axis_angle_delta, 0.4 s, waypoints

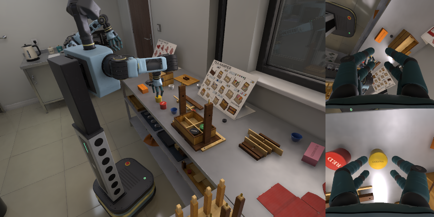R 469 -40 76, 5 11 -99, 39 91 12, 51, tips 19 -33 131, 19 34 131, -19 33 131, -19 -34 131. L 412 298 400, 23 -18 -96, 93 32 16, 22, tips 19 19 131, 19 -19 131, -19 -19 131, -19 19 131. Base. Camera -385 -992 753, 57 61 -54, 69 -72 -9

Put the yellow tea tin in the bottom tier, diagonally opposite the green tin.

right position: 0.0 -0.2 -0.1; rotation: 0.99 -0.11 0.07 0.1; index: 0.0 0.0 0.0; middle: 0.0 0.0 0.0; ring: 0.0 0.0 0.0
left position: 0.0 0.0 0.0; rotation: 0.98 -0.19 -0.02 0.1; gripper: 2.2; index: 0.0 0.0 0.0; middle: 0.0 0.0 0.0; ring: 0.0 0.1 0.0
base: 0.0 0.0 0.0
